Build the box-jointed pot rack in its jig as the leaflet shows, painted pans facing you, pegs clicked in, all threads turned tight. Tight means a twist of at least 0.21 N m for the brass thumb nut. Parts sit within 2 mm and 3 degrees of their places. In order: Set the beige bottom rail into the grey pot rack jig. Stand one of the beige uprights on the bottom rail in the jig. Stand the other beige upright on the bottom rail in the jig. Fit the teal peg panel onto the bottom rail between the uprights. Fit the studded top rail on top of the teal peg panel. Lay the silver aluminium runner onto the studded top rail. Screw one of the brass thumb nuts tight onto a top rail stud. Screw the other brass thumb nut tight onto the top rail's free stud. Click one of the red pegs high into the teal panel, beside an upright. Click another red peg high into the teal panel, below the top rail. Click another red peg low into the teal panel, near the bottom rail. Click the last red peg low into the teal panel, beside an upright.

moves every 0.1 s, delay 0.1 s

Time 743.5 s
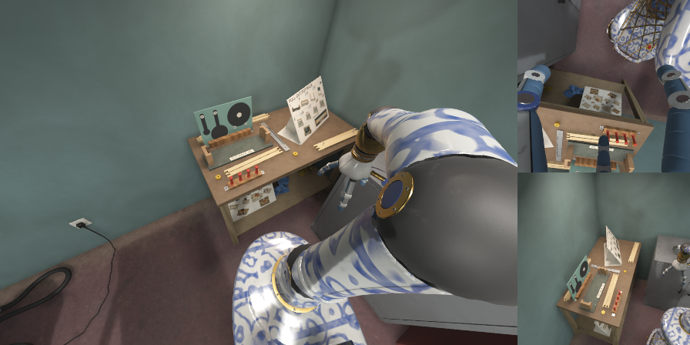C551 R569620331500600500402500478142t500418647i571541647m429541647e536530261

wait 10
B501502499
B504508498
B507517497
B511525495
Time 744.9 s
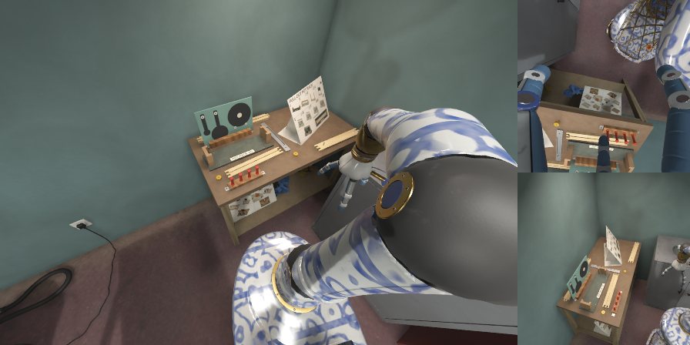C551 R569620331500600500402500478142t500418647i571541647m429541647e536530261

B515533492
B518539491
B521545490
B523550488
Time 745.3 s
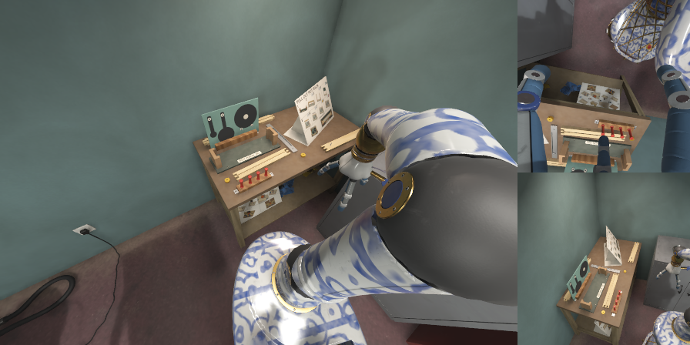C551 R569620331500600500402500478142t500418647i571541647m429541647e538530260

B525555487
B527558487
B528561486
B528562486
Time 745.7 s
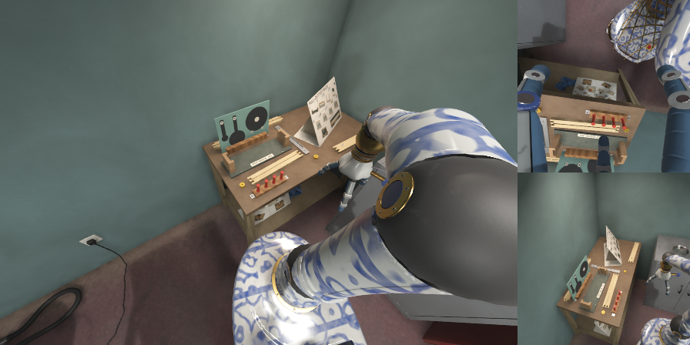C551 R569620331500600500402500478142t500418647i571541647m429541647e539530260

B528561486
B528560486
B527558487
B525555488
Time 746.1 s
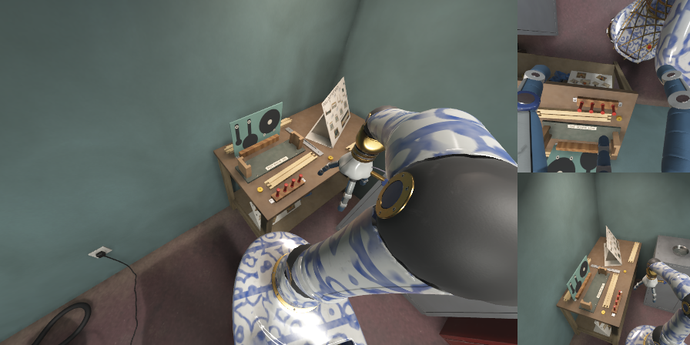C551 R569620331500600500402500478142t500418647i571541647m429541647e539530260

B523550488
B521545489
B518539491
B514532493
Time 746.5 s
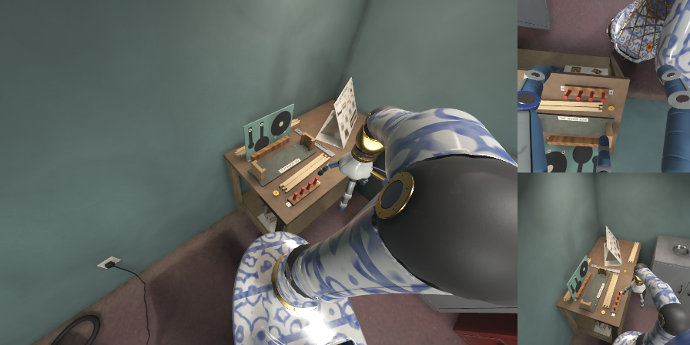C551 R569620331501600500402501478142t500418647i571541647m429541647e536530261

B511524495
B508516496
B504508498
B504506498
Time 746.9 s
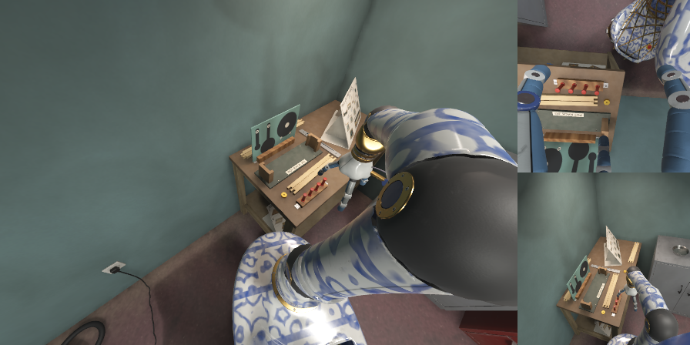C551 R569620331501600500402501478142t500418647i571541647m429541647e536530261

B511514496
B521526493
B528535491
B530538490
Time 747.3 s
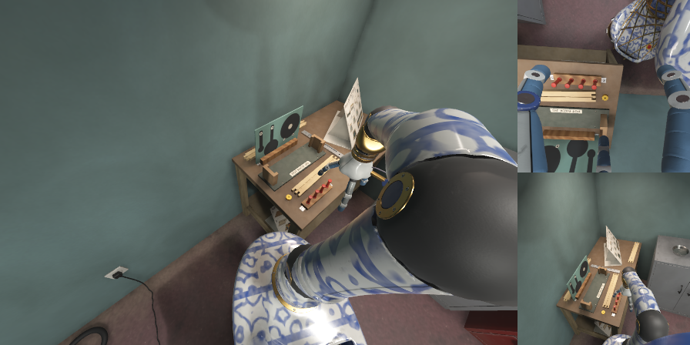C551 R569620331500600501402500478142t500418647i571541647m429541647e535530261

B528535491
B522527493
B513515496
hold
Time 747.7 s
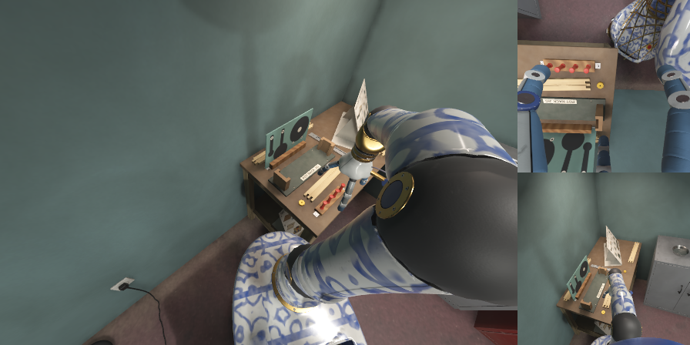C551 R569620331501600500402501478142t500418647i571541647m429541647e536530261

hold
hold
hold
hold
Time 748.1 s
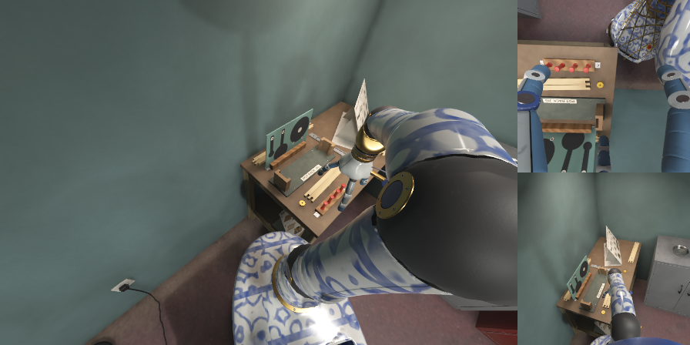C551 R569620331500600500402501478142t500418647i571541647m429541647e536530261

hold
R504508512500504500500t500503500i498499500m502499500
R508517525500509500500t500508500i493496500m507496500
R510523535500513500500t500512500i490494500m510494500
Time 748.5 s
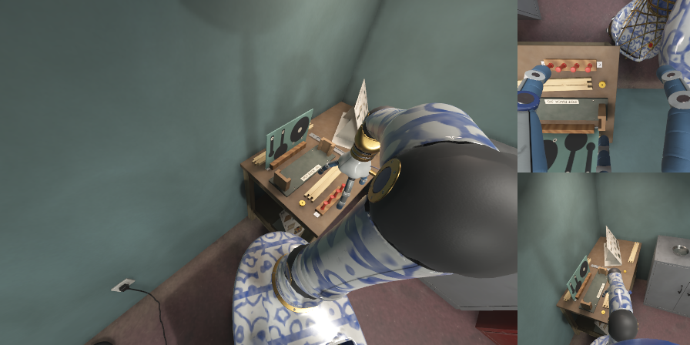C551 R570623335500600500402500483142t500420647i569540647m431540647e535530265

R512525538500514500500t500510500i491495500m509495500
R512526540501515500500t500508500i491495500m509495500
R513527541501515500500t500506500i491495500m509495500
R513526541501515499500t500505500i491495500m509495500
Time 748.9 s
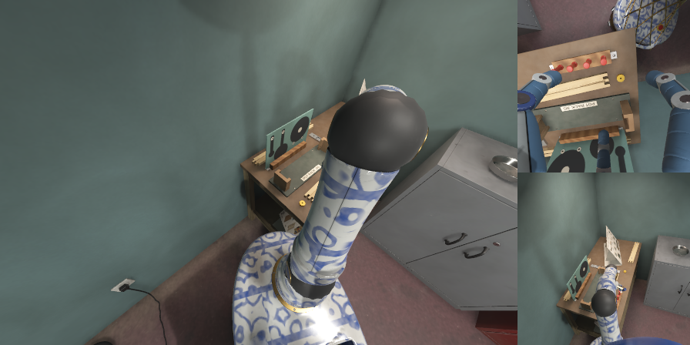C551 R575634351500600499400500504116t500433647i557533647m443533647e533532289

R513526541501515499500t500506500i492495500m508495500
R512527540501515500500t500507500i497498500m503498500
R513527540501516500500t500507500i497498500m503498500
R514529539501516499500t500503500i491495499m509495499
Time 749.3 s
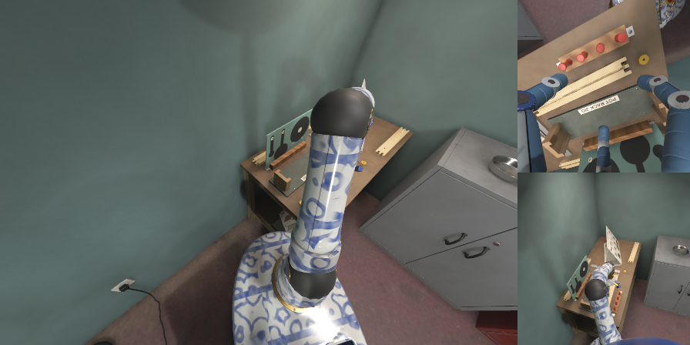C551 R581646369500600499404501527099t500441647i549528647m451528647e534543312

R514531536502516499500t500497500i499500500m501500500
R516534533502517500500t500501500i501501500m499501500
R517536530501518500500
R517539526501518500500
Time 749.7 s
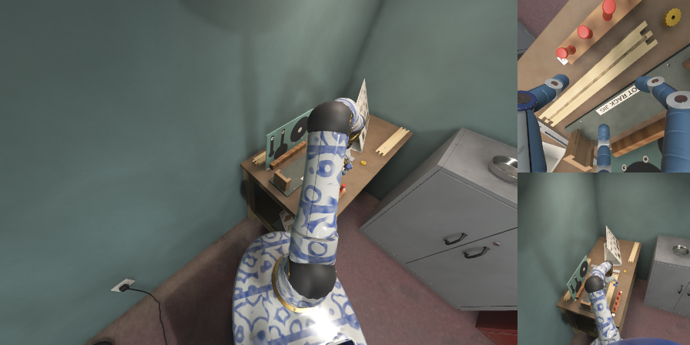C551 R588661384500600499413501550094t500443647i547527647m453527647e539557329

R517539522502518500500
R515534518502516500500e511534519
R512526514501512500500
R507514508501507500500
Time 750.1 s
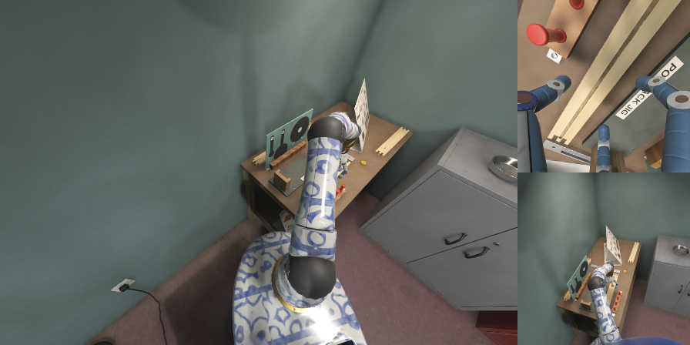C551 R594675393500600500427500568094t500444647i547527647m453527647e545574340

hold
hold
hold
hold
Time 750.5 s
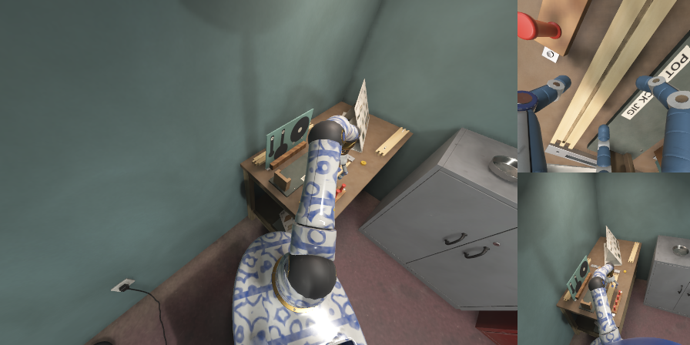C551 R595679395500600501431499573094t500444647i547528647m453527647e547578342

hold
R499514500
R498527500500500499500
R499527500
R500520500t500502500i498499500m502499500
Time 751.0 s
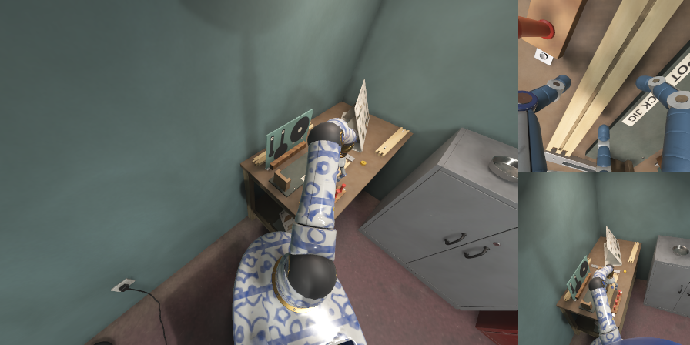C551 R595685395500600500431500573094t500444647i547528647m453528647e547581343

R500511500i497498500m503498500
R501503500t500507499i491494499m509494499
R501500499t500499500i500499500m500499500
Rt500506499i493496499m507496499
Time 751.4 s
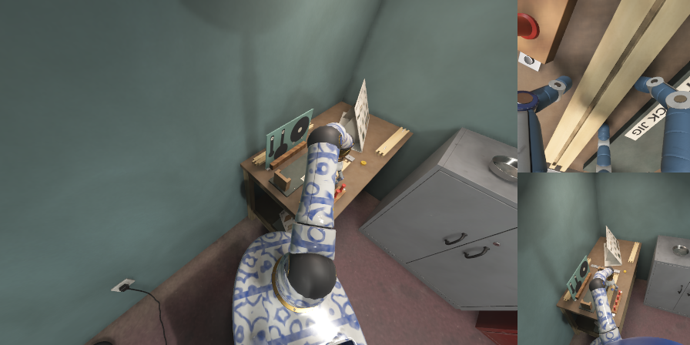C551 R595691395501600501431500573086t500447647i544525647m456525647e548584344

Rt500499500i503502500m497502500
Rt500502500i498499500m502499500
Rt500505500i496498500m504498500
Rt500505500i496497500m504497500
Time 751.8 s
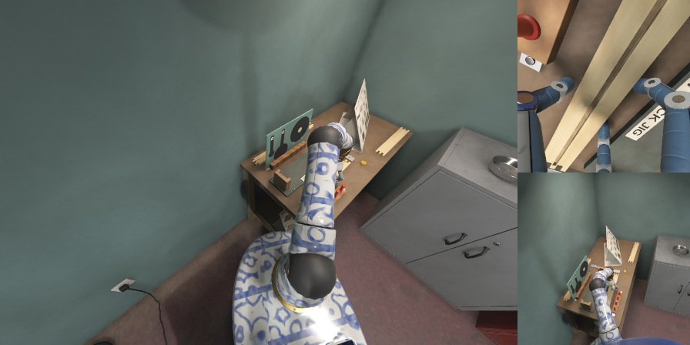C551 R595691394501600501431500573081t500450647i541524646m458524646e548584344

Rt500505500i496497500m504497500
Rt500500501i500500501m504497500
Ri501500500m504497500
Rm504497500
Rt500503499i497498499m502498500
Rt500510498i489494498m508495498
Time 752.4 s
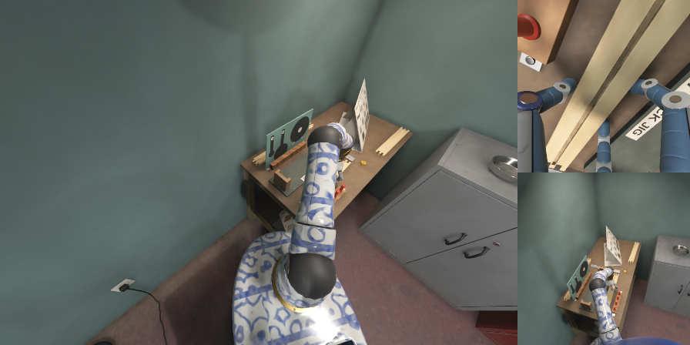C551 R595691394501600501431500573074t500452647i539522647m464521647e548584344

Rt500515497i483490496m515490496
R500498500t500516497i484489496m517489495
R500491500t500519496i488488496m514487495
R500483500t500520496i493488498m508487497
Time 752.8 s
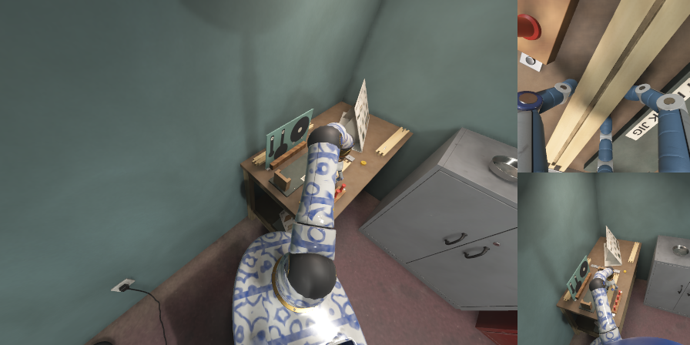C551 R595690394501600501431500573059t500454647i527520645m474520645e548584344

R499477500t500519496m505487497
R499476499i495487497m504486497
R500484499
Ri496486497m503485497
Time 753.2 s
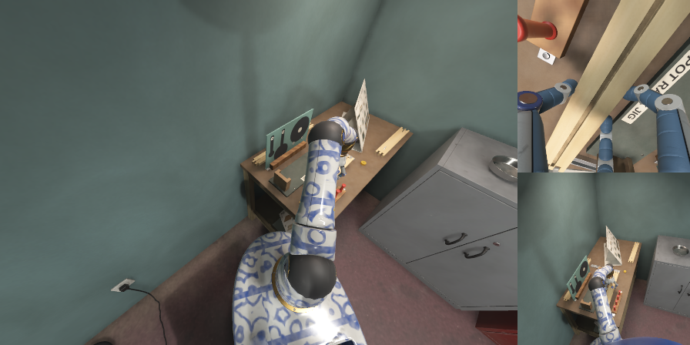C551 R595681394501600501431500573058t500454647i527520645m474519645e547578342

hold
Ri498486497m503485497
R498497501
R492487504501500501500i499486497m502486497e493494499
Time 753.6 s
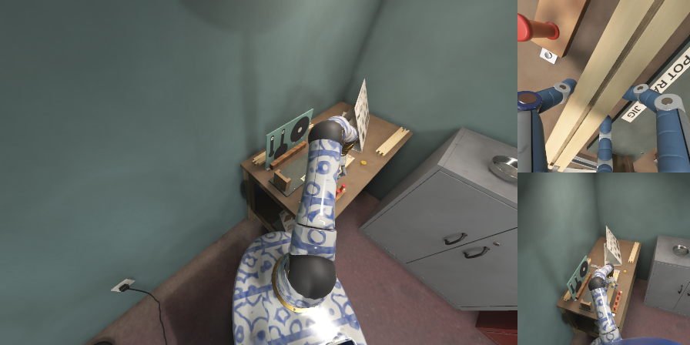C551 R595681394501600501431500573058t500453647i527519645m474518645e547578342

R486475507502501502500
R479467510502502502500i500486498m501486498
R474464514502502503500
R470466518503502504500
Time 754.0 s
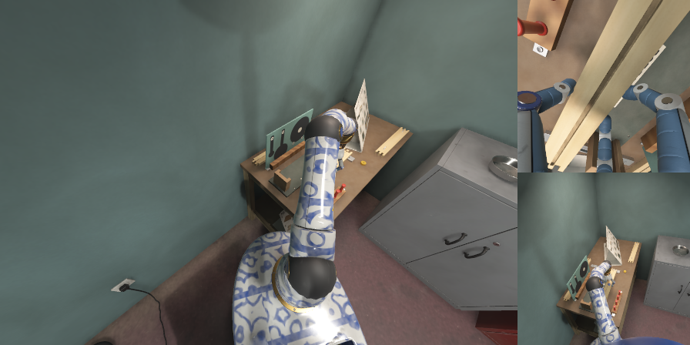C551 R587669398498600504433496574058t500453647i527518645m474518645e542573340

R467472521503501504500
R464484524502500505500
R463496527502500505500
R469502524502500504500
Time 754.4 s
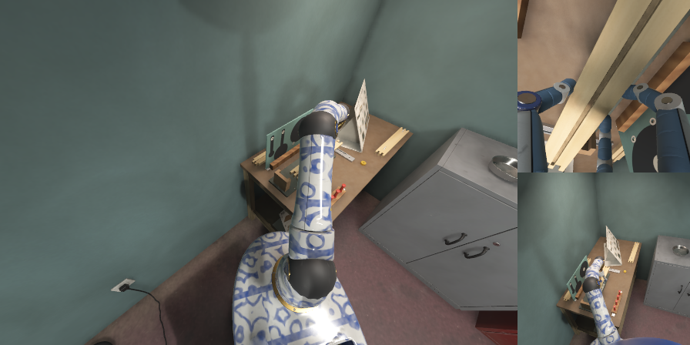C551 R574660407492599507434489575058t500452647i528518645m474518645e538569338

R475504518502500503500
R486502510
hold
hold
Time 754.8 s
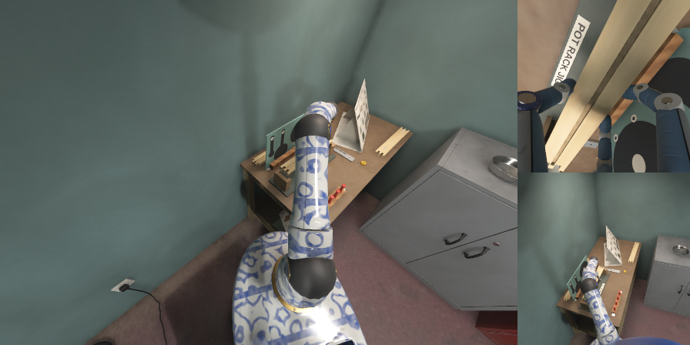C551 R563661415488599510435485574058t500452647i528518645m474518645e535572340

hold
R501502500
R501506500e497506503
R501508500500501500500e497506503
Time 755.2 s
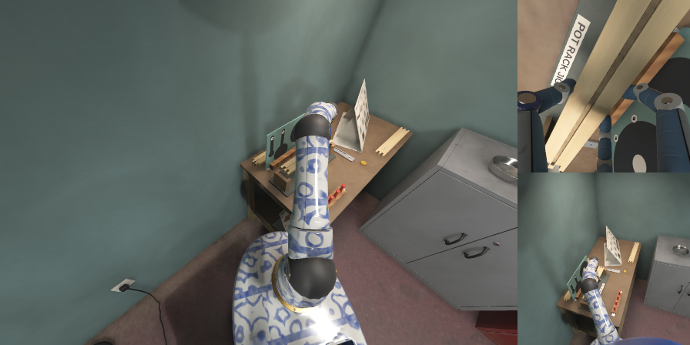C551 R563662415488599510435485574058t500452647i528518645m474518645e535573341

R500507501
R502504501
R503502502
R502502501501500498500
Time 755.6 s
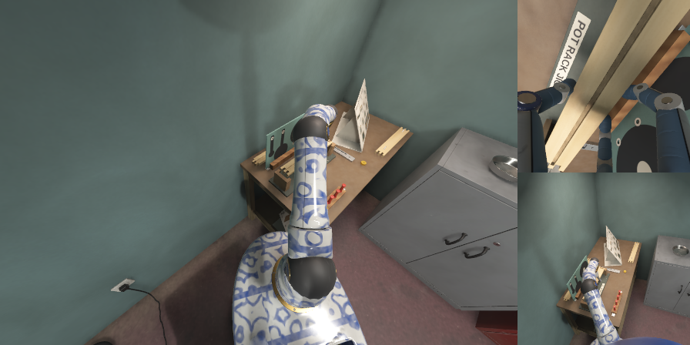C551 R564665416488599510436485575058t500452647i528518645m474518645e535575342

R502503499
R502502498501500498500
R503501497
R502502498497499497500
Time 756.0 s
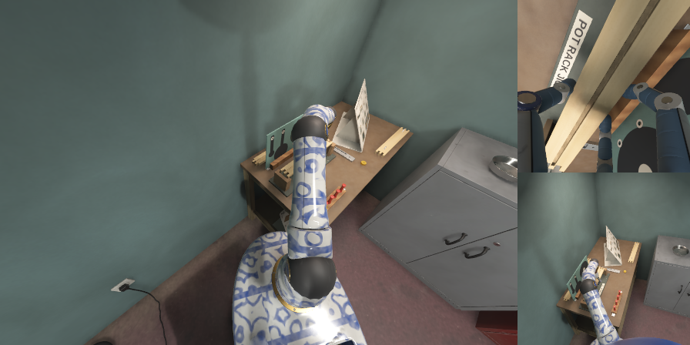C551 R564666415490599511435485575058t500452647i528517646m475517645e534574342

R500505500494499495500
R500509501493500494500
R499511502494500494500
R500508501496500496500
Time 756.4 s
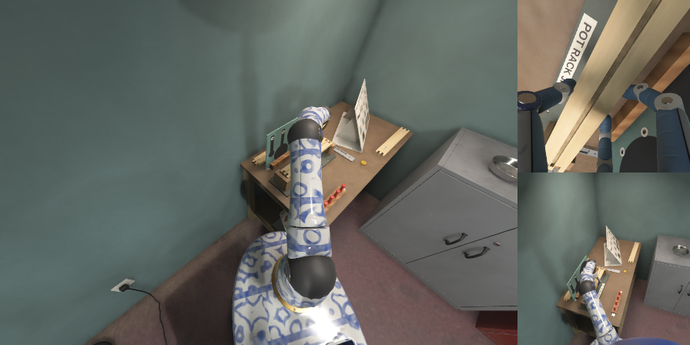C551 R564669415497600503435496576058t500452647i528518646m475518645e532578344

R501503500
Ri488492495m510491495
hold
R501502500
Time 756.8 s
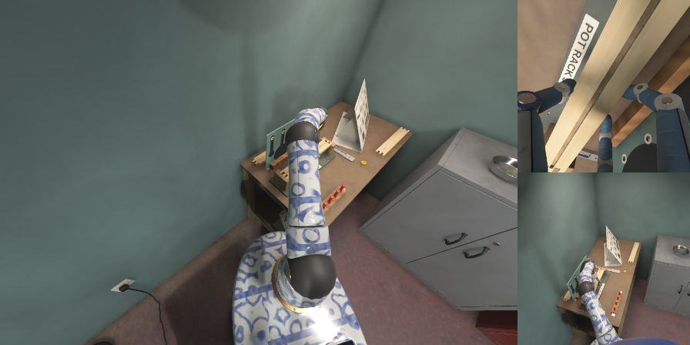C551 R564670415500600501435499576058t500453647i528518646m475518645e531581345

R500515500i494490497m507489496
R501529501499500501500
R501532501498500501500i496488497m505488497
R500528500498499501500
